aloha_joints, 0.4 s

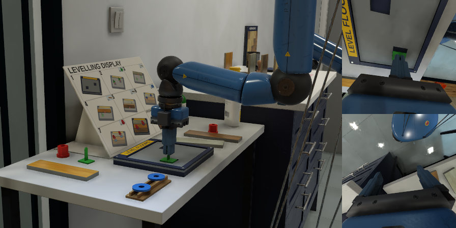R joints 5 -23 135 0 -112 -5, 278 -234 1025, 0 0 -100, 0 100 0, 94. L joints 14 -9 108 0 -99 92, 368 290 935, 0 1 -100, -96 -28 0, 2. Torso joints 845. Base. Camera -417 1165 1290, 65 -73 -21, -74 -67 2
[0.250, -0.162, 1.887, -0.004, -1.724, 1.609, 0.02, 0.088, -0.402, 2.365, 0.000, -1.963, -0.088, 1.00, 0.845, 0.000, 0.000, 0.000]

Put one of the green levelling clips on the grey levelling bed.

[0.251, -0.159, 1.894, 0.001, -1.739, 1.608, 0.04, 0.086, -0.401, 2.366, 0.000, -1.965, -0.087, 1.00, 0.845, 0.000, 0.000, 0.000]
